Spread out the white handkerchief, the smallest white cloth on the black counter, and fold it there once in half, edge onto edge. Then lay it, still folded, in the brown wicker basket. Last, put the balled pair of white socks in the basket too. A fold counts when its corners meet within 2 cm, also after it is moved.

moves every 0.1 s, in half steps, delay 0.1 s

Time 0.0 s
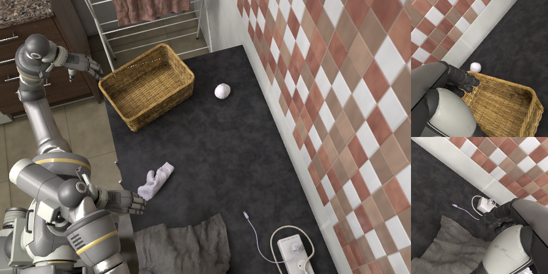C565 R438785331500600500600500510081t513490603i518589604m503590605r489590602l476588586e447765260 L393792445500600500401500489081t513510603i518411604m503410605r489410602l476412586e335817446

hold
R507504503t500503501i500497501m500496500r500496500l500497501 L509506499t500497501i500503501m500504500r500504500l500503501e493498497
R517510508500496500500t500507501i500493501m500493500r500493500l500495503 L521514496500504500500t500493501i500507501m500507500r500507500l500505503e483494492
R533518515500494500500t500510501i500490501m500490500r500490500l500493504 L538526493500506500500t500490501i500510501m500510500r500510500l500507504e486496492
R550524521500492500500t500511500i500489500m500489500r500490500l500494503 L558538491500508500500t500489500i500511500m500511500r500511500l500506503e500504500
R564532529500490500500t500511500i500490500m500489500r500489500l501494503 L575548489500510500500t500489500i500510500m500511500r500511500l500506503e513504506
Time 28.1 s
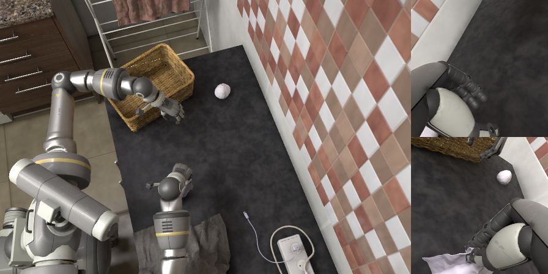C565 R472848373500600500528500596000t512532605i518541605m504540606r489538603l476540592e466821273 L463849433500600500404500528028t513481605i518440605m503440605r490440602l477438592e365816455

R540534515499536498500
R534534514500536500500
R533532512502536499500
R525528510502536499500
R519522507500536500500
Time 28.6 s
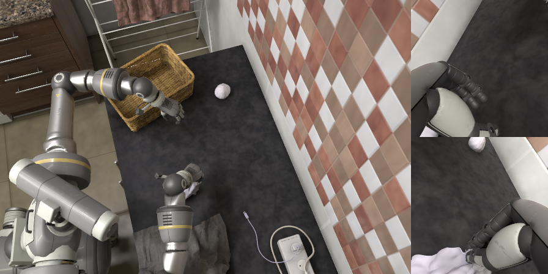C565 R482857377500600500558500581000t512532605i518541605m504540606r489538603l476540592e466824278 L463849433500600500404500528028t513481605i518440605m503440605r490440602l477438592e365816455

R516520507500538500500
R516518507500538500500
R513518506500536500500
R513518506499536498500
R515520505499536498500
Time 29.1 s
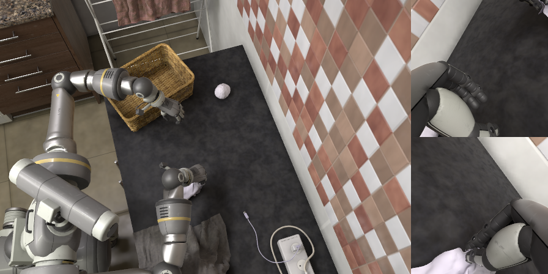C565 R486862378500600500582500557000t512532605i518541605m504540606r489538603l476540592e465825284 L463849433500600500404500528028t513481605i518440605m503440605r490440602l477438592e365816455

R515520505500536500500
R513520506500536500500
R513518506500536500500
R513518506500536500500
R515518505500536500500
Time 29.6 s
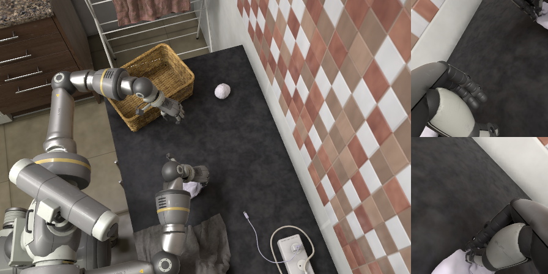C565 R490867380500600500596500529000t512532605i518541605m504540606r489538603l476540592e463827293 L463849433500600500404500528028t513481605i518440605m503440605r490440602l477438592e365816455

R515518505500536500500
R513518506500536500500e490494537
R513518506500536500500e491484539
R513516506499536498500
R513516506500534500500
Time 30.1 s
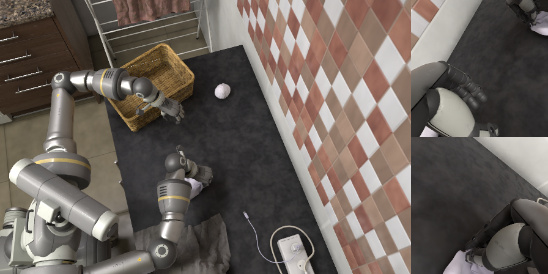C565 R494872381500600500600500492000t512532605i518541605m504540606r489538603l476540592e461827302 L462849433500600500404500528028t513481605i518440605m503440605r490440602l477438592e365816455

R514516503500534500500
R514518503500534500500
R513522506500530500500
R510520505500522500500
R509514504499514498500
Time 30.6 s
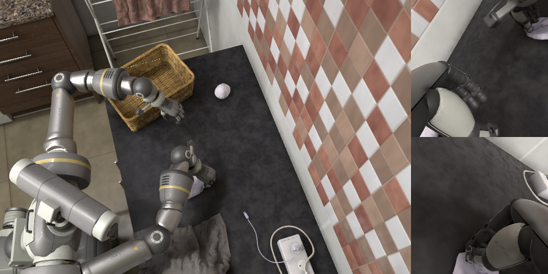C565 R497878383500600500593500463000t512532605i518541605m504539606r489538603l476540592e456828313 L462849433500600500404500528028t513481605i518440605m503440605r490440602l477438592e365816455

hold
hold
hold
R500504500
R500508500t502513495i499496498m500501499r499506501l499505501
Rt501497499i500510501m499515501r499514501l498515501
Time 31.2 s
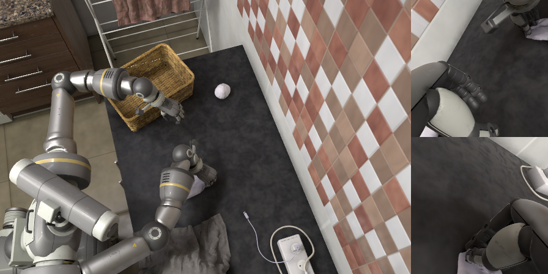C565 R498879383500600500591499459000t512532605i518541605m504539606r489538603l476540592e454829316 L462849433500600500404500528028t513481605i518440605m503440605r490440602l477438592e365816455

R500506500t500485499i500520500m500519500r500521500l500523500
Rt501482500i499521500m500521500r501518499l501518499
Rt500482499i500520498m500518499
Rt500486499i499513498m500513499r501506499l501505499
Ri500506499m500509499r500503500
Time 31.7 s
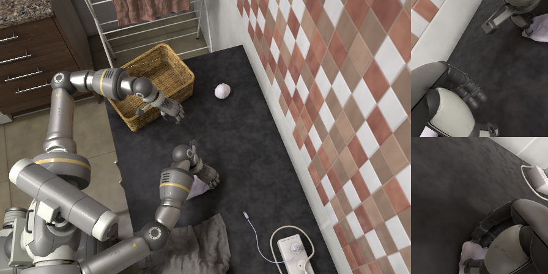C565 R498879383501600500591499459030t513519604i518561605m503561605r489560602l476562592e454829316 L462849433500600500404500528028t513481605i518440605m503440605r490440602l477438592e365816455

Ri500499501m500505500
Rt500506501i500498502m500501501r500500501l501500500
Rt501515499i500494500m500496500
Rt502522497i500491499m500494500
Rr500500499
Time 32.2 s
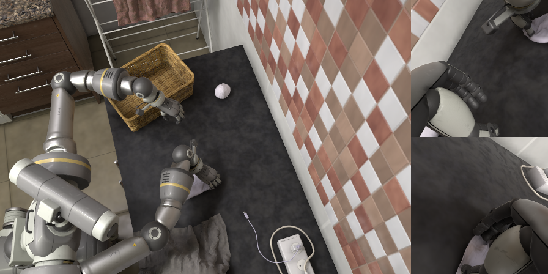C565 R498879383501600500591499459036t513518604i517566605m503567604r490562603l477564592e454829316 L462849433500600500404500528028t513481605i518440605m503440605r490440602l477438592e365816455

R498500501t501511497i500493499m500495500r500498499l500497500
R498488501t500502500i500497500m500496500r500496499l500496500
R500472500501498502500t499497502i500500501r500496500l500495500
R502460499501490502500t499494503m500499501r500496500
R501456497500480500500t499483503i500505501m500503501r500504500l500504500
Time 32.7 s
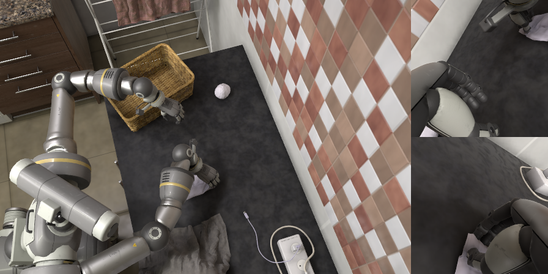C565 R498877383500600500591500460013t514533601i517557604m503560604r490559602l477560592e454828316 L463849433500600500404500528028t513481605i518440605m503440605r490440602l477438592e365816455

R498466497500472500500t499485502
R499476494500466500500
R499486491500464500500
R499488491500464500500
R499490491500464500500
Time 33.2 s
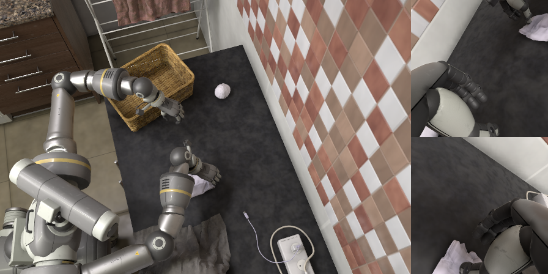C565 R498869382500600500599500485033t513517604i517562605m503563605r490562602l477564592e460823307 L462849433500600500404500528028t513481605i518440605m503440605r490440602l477438592e365816455

R499490491500464500500
R498490489500464500500
R499490491500466500500
R499490491500468500500
R499492494501472502500e507504470
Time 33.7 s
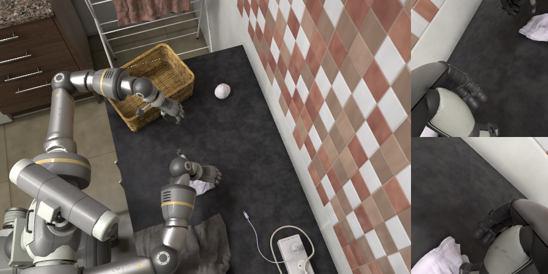C565 R498866379501600500598499518033t512516604i517562605m503563605r490563602l477564592e463822296 L462849433500600500404500528028t513481605i518440605m503440605r490440602l477438592e365816455

R499494494501478502500e504506479
R500498496500486500500
R499498498500494500500
hold
hold
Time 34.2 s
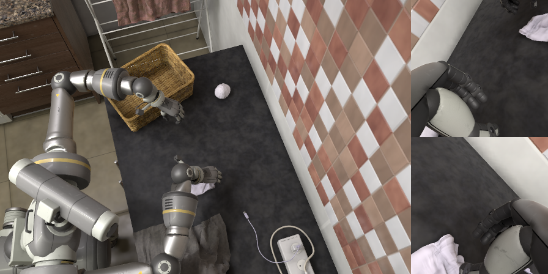C565 R497864378500600500594500535033t512516604i517562605m503563605r490563602l477564592e464822290 L462849433500600500404500528028t513481605i518440605m503440605r490440602l477438592e365816455

R500500500500500500500
R501498497t500502500i500498500m500499500r500499500l500499500 L501500497t500501500i500499500m500499500l500499500
R502492487500498500500i500499500m500500501r500498500l500498500 L507502489t500505500i500496500m500496500r500496500l500496500
R503482475500496500500t501508499i500496499m500498500 L519504477t500506500i500494500m500494500r500494500l500494500
R506470456500492500500t500501500i500499500m500497500 L533504461r500495500
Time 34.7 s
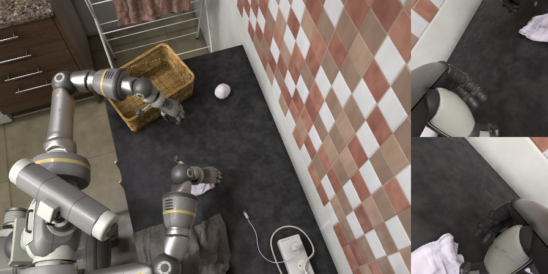C565 R497864377500600500593500536031t513518604i517561605m503562605r490562602l477563592e465822289 L463849432500600500404500528030t513482605i518439605m503439605r490439602l477437592e366816455

R507462442500488500500t500505499i500497499m500498499 L543508448500498500500m500498500
R510454428500486500500t499498501i500501501m500499500 L550512436500496500500
R510452421500486500500 L555514429500496500500
R510452417500486500500 L556516423500496500500
R509456415498484501500t500499500 L558520422
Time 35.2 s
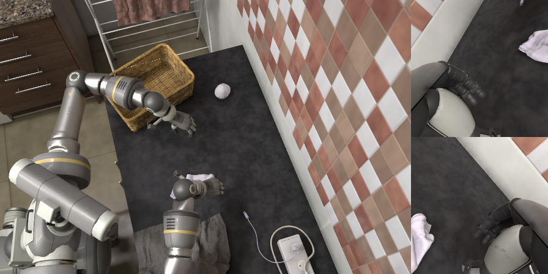C565 R500853361500600500589499545027t512520604i517560606m503560605r490561602l477562592e466817271 L475852418500600500403500526040t513487605i518434605m503435605r490434602l477432592e381815455

R510460417498484501500 L556522423500496500500
R510462417500486500500 L553526423502496499500
R508466418500486500500 L552528421502496499500
R509472419501486502500 L551530422500496500500
R508478429499486503500 L544528431500496500500e573510467
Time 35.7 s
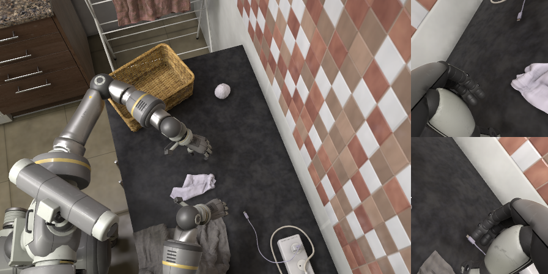C565 R502842338501600500582499557028t512519605i517560606m503560605r490561602l477562592e462813249 L490858397500600500403500523040t513487605i518434605m503435605r490434602l477432592e404814449

R507484439498488501500 L536526440500496500500
R503488456500492500500 L528518457
R503490470500494500500 L518510472499498498500
R501494486 L508506486
R501500497500500500500
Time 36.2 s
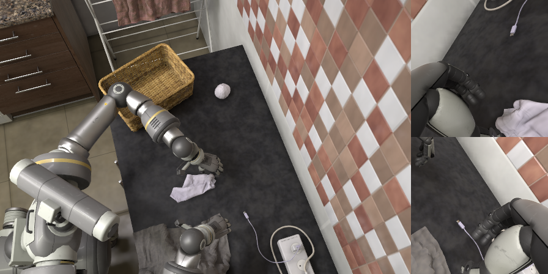C565 R503838323500600500576500565028t512519604i517560606m503560605r490561602l477562592e457813237 L499864382500600500402500520040t513487605i518434605m503435605r490434602l477432592e419816442

R500502500
hold
L500498500
hold
L500508500t500498500r500503500l500503500
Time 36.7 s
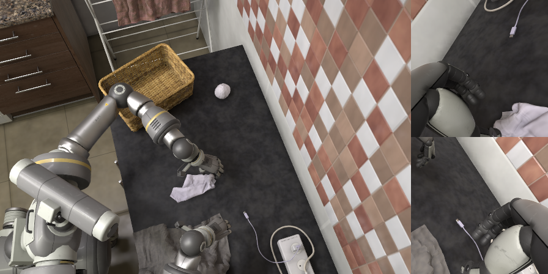C565 R503838323500600500576500565028t512519604i517560606m503560605r490561602l477562592e457813236 L499864382500600500402500520040t513487605i518434605m503435605r490434602l477432592e419816441

L498524501t500492499i500503500m500502500e500498500
L498540501t500498500i500502500m500501500r500501500l500501500e502500499
L498552501t500496499i500502500m500501500r500501500l500501500e503508498
L498552501t500502500i500501500m500501500e505504497
L501542502e506500494
